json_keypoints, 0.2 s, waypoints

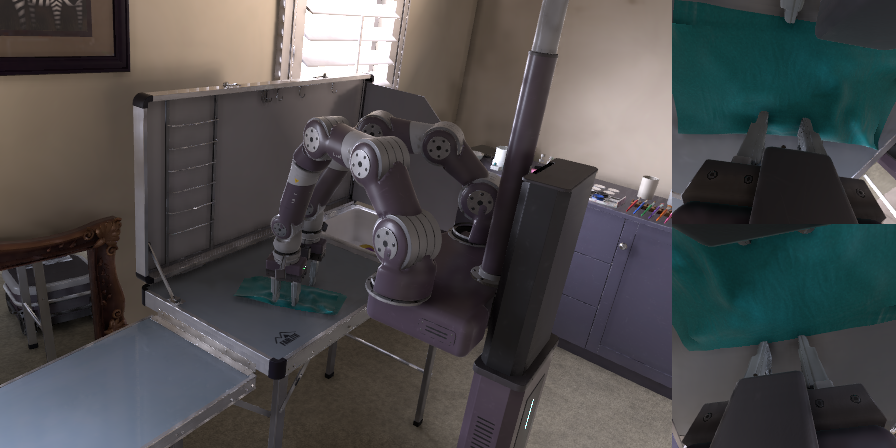R 475 -71 805, -1 0 -100, 93 37 -1, 38. L 441 52 807, 4 -14 -99, -94 -34 1, 42. Base. Camera -388 1137 1580, 50 -78 -37, -81 -58 11
{"right": {"points": [476.0, -70.8, 925.2, 448.6, -81.7, 805.4, 502.1, -60.3, 805.1]}, "left": {"points": [436.5, 68.2, 926.1, 412.4, 41.3, 807.5, 470.4, 62.2, 807.0]}, "base": [0.0, 0.0, 0.000]}

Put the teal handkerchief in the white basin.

{"right": {"points": [475.9, -70.8, 923.3, 448.5, -81.7, 803.5, 502.0, -60.3, 803.1]}, "left": {"points": [436.4, 68.1, 924.2, 412.3, 41.3, 805.7, 470.3, 62.2, 805.2]}, "base": [0.1, 0.0, 0.000]}
